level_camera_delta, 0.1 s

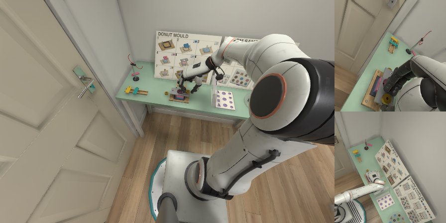R 132 508 498, 1 100 1, -95 0 30, 30, tips 22 41 176, 34 92 178, 9 93 178, -14 57 94, -30 56 85. Base. Camera 584, 0 83 55, 100 0 0

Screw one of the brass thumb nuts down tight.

R499501501499463500501t500500500i500500500m500501500r500500500l500500499 B500500500
